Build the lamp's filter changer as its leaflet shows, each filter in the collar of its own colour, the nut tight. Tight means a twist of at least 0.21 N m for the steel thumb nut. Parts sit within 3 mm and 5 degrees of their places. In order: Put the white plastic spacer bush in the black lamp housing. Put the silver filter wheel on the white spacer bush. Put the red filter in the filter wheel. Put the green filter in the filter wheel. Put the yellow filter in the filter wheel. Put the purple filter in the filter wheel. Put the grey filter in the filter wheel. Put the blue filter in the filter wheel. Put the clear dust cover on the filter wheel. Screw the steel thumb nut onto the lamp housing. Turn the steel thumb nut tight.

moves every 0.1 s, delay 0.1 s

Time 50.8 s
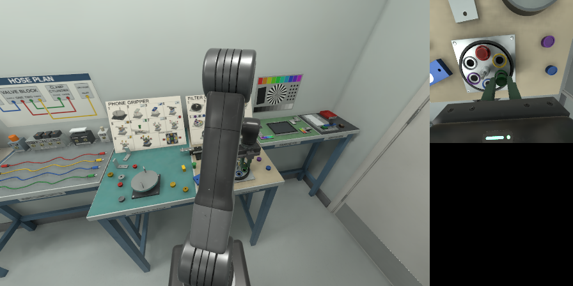C538 R534649396500600500598500521024e504524340

hold
hold
hold
R500500499
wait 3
R500501499
R500504499
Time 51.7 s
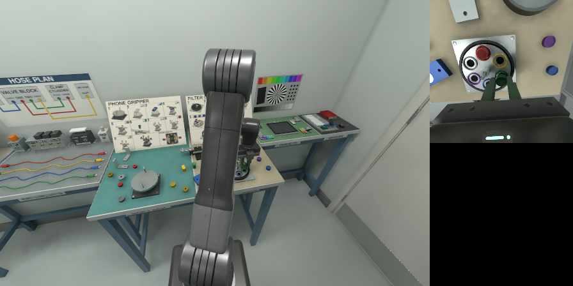C538 R534650396500600500598500521024e504524340

R500506499
R500507499
R500506499
R499504499
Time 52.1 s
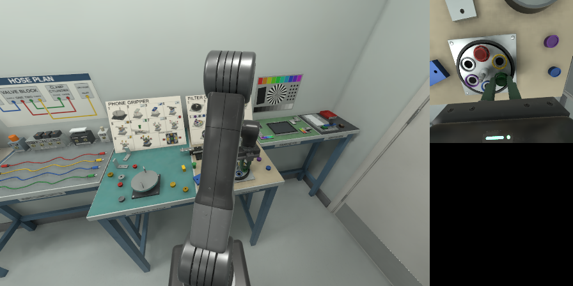C538 R534653396500600500598500521024e504525342

R499501499
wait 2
R500499499500500500510
R500499499500500500509
hold
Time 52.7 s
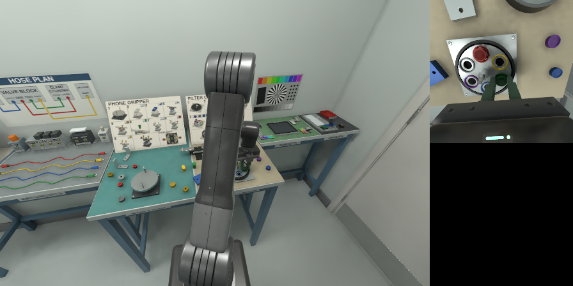C538 R534653396500600500598500521026e504525342

hold
hold
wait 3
R498483499501499500500
R494467498501497500500
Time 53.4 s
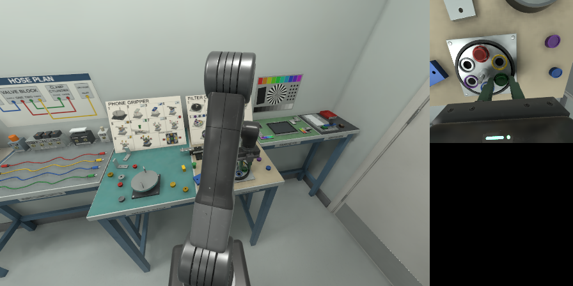C538 R534653396500600499598500521033e504524340

R480464494500496500500
R465471491500495500500
R453483489500495500500
R448493487500495500500
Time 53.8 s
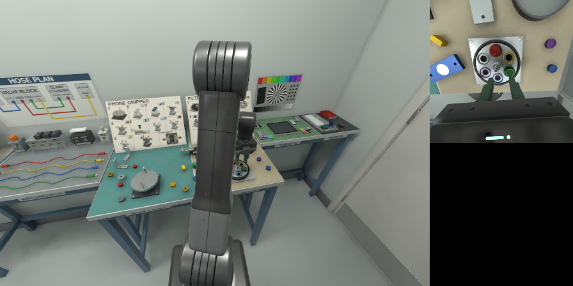C538 R523639394500600501596500527033e496518329

R447498487500494500500
R447499487500494501500
R448500488500495501500
R448500488500495500500
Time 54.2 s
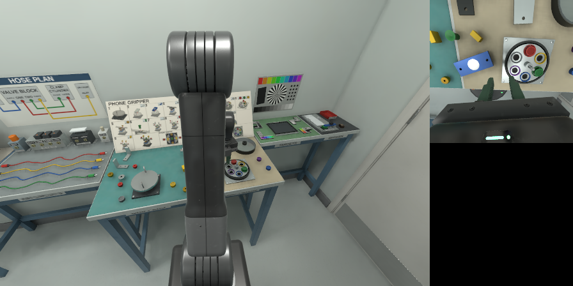C538 R501638388500600500594500535033e488515322

R447500487500495500500
R447500487500494501500
R447500488500494501500
R447500488499495501500
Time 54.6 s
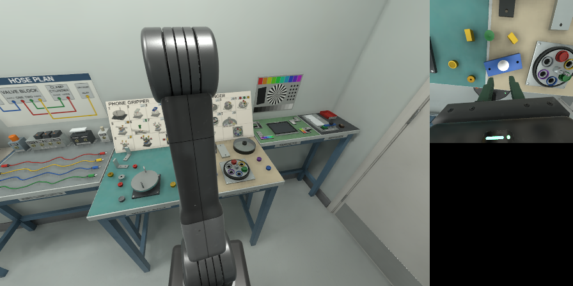C538 R478638383501600501590499543033e481514317

R447500487499495501500
R448502488500495501500
R452508489500494501500
R459514490500495501500
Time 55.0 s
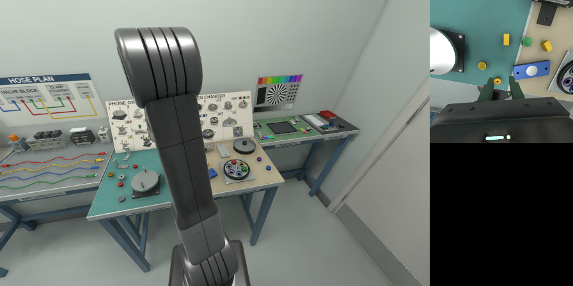C538 R453640378501600500586499551033e473515316

R473517494500496501500
R488517497500497501500
R497511500
R500504500
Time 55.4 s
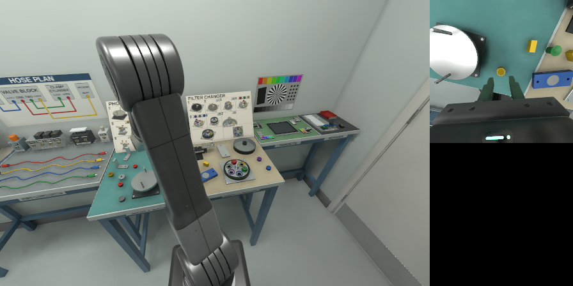C538 R446646376500600500584500554033e467517320

hold
hold
hold
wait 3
R501509499
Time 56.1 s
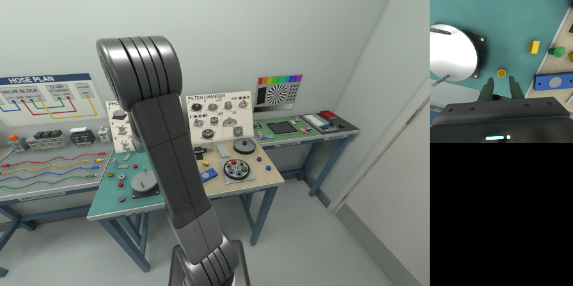C538 R446646376500600500584500554033e467517320

R501519499
R501525499
R501525499
R501519500
